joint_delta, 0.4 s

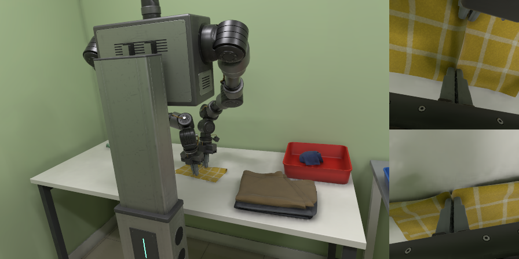R joints 54 -9 -99 42 -66 -13 -30, 430 5 19, -17 3 -98, -18 -98 0, 3. L joints 41 7 -96 86 -63 -55 146, 334 21 18, 17 -4 -99, -18 -98 1, 2. Torso joints 931. Base. Camera -789 -499 636, 87 39 -30, 39 -92 -8

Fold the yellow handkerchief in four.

R537540541623434471579499 L527544536611444521555498 B500500500
